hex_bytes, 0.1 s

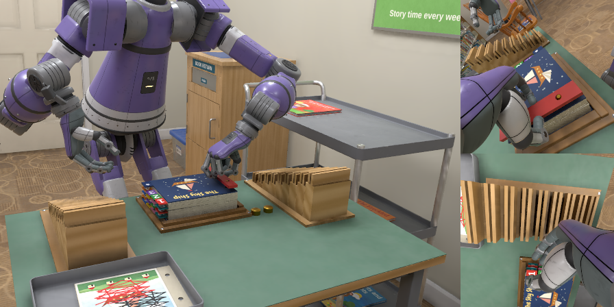R -257 357 1011, 91 42 -5, -42 91 2, 28, tips 15 26 125, 21 68 126, 4 69 125, -12 69 121. L -5 464 1190, -1 100 3, 89 0 45, 12, tips 17 -28 106, 17 -65 108, 7 -45 63, -10 -42 56. Base. Camera 538, 1 31 95, 100 -4 0

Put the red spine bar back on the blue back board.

800800800800800800B4E800800800800800800800800800800800800800800815800800800FFF800800800800800800800800800800800800800800800
